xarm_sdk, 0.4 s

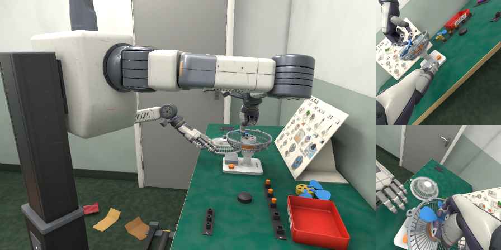R 563 -232 1024, -7 7 -99, 88 47 -3, 2, tips 18 33 107, 19 56 108, 6 45 63, -10 42 56, -22 42 51. L 475 -44 907, 3 -8 -100, -37 93 -9, 29, tips 56 -104 74, 26 -141 100, 4 -153 102, -18 -145 97, -40 -122 85. Base. Camera -334 -716 1356, 72 63 -29, 65 -76 -1
right.set_servo_cartesian([563.1, -231.9, 1024.3, -178.5, -5.6, 117.8])
right.set_gripper_position(20)
right.move_thumb(17.8, 33.3, 107.0)
right.move_index(18.7, 55.6, 108.4)
right.move_middle(6.5, 45.5, 62.5)
right.move_ring(-10.0, 42.1, 56.1)
right.move_little(-21.6, 42.2, 50.8)
left.set_servo_cartesian([475.0, -43.6, 906.9, -175.0, -0.1, -158.4])
left.set_gripper_position(253)
left.move_thumb(55.9, -103.6, 74.5)
left.move_index(26.2, -141.1, 100.1)
left.move_middle(4.2, -153.4, 102.1)
left.move_ring(-17.8, -145.0, 97.1)
left.move_little(-39.5, -122.5, 85.0)
base.move(0.0, 0.0, 0.0)

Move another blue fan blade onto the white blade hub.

right.set_servo_cartesian([563.1, -231.9, 1021.3, -178.5, -5.6, 117.7])
right.set_gripper_position(0)
right.move_thumb(17.3, 38.1, 103.1)
right.move_index(20.2, 47.7, 104.0)
right.move_middle(6.5, 44.7, 63.2)
right.move_ring(-10.1, 42.4, 55.9)
right.move_little(-21.2, 42.2, 50.7)
left.set_servo_cartesian([475.2, -43.3, 906.9, -175.0, -0.1, -158.5])
left.set_gripper_position(256)
left.move_thumb(56.0, -103.6, 74.5)
left.move_index(26.4, -143.6, 96.3)
left.move_middle(4.3, -153.5, 102.0)
left.move_ring(-17.7, -145.0, 97.1)
left.move_little(-39.8, -123.3, 85.3)
